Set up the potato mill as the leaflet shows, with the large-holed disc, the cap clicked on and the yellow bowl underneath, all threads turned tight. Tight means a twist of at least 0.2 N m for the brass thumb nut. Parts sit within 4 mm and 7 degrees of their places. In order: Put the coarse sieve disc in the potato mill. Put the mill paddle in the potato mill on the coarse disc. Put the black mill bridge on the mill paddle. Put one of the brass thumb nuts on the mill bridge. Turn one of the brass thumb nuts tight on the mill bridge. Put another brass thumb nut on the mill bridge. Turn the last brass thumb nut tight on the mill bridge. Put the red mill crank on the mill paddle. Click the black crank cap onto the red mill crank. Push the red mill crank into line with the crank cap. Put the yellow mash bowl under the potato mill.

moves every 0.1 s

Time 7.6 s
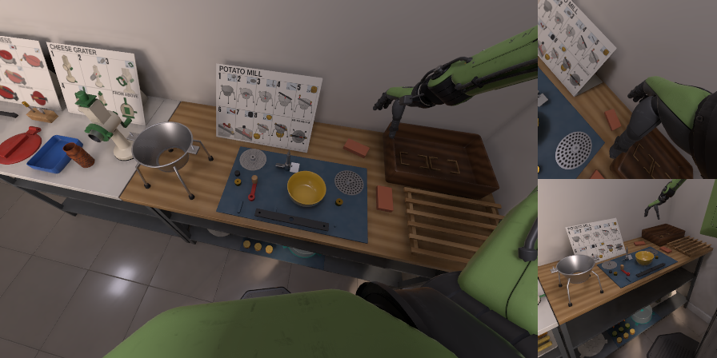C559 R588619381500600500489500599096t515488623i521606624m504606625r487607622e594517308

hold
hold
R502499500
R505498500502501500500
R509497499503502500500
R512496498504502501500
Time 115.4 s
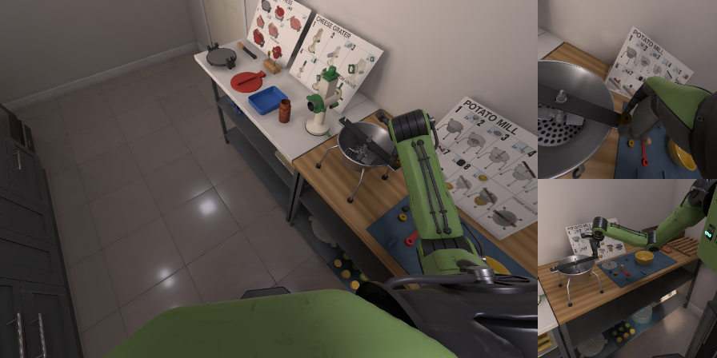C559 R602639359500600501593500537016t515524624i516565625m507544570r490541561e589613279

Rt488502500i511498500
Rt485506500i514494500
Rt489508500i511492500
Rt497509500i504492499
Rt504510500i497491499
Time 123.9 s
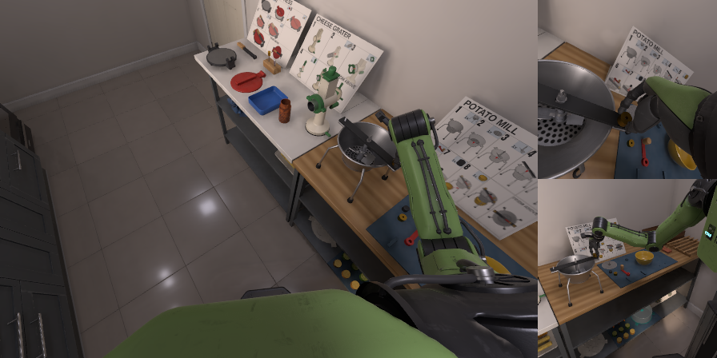C559 R602639359500600501593500537002t501533624i528556625m507544570r490541561e589614279

Rt509505499
Rt509505499i495495497
Rt510505499i494495497
Rt511506498i494495497
Rt511507498i494494497
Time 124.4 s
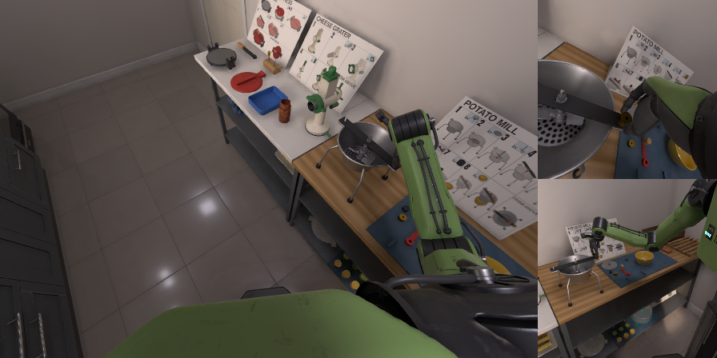C559 R602639359500600501593500537009t506528624i523560625m507544570r490541561e589613279

Rt511508497i494493497
Rt510509497
Rt509510497
Rt504499500i498502500
Rt502496500i499505500
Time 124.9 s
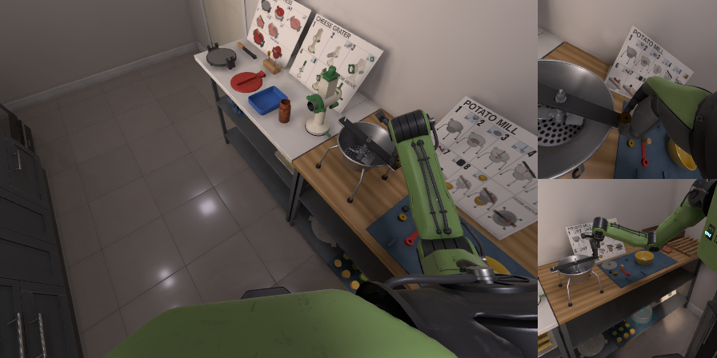C559 R602640359500600501593500537014t515525624i516563625m507544570r490541561e589614279

Rt500496500i500505500
Rt494498500i505502500
Rt488502500i511498500
Rt485507500i514494500
Rt489509500i511492500
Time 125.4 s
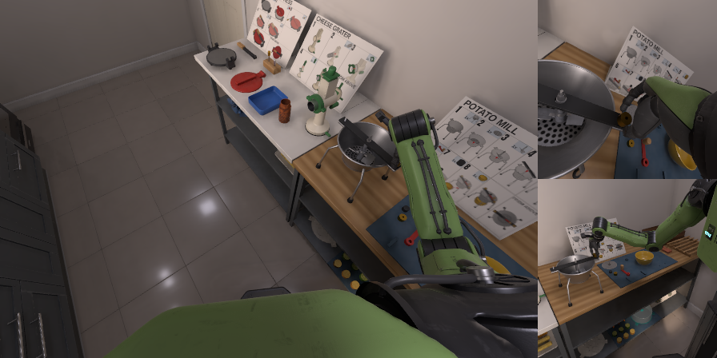C559 R602639359500600501593500537013t501526624i529563625m507544570r490541561e589613279

Rt497509500i504492500
Rt504510499i497491498
Rt508510499i493490497
Rt509506500
Ri496494498
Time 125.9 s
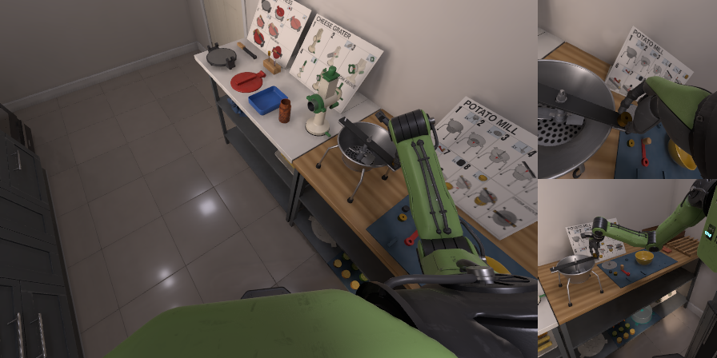C559 R602639359500600501593500537003t501532624i528556625m507544570r490541561e589614279

Rt509505500i495494498
Rt510505499i495495498
Rt511505498i494495497
Rt512506498i494494497
Rt512507498i494494497
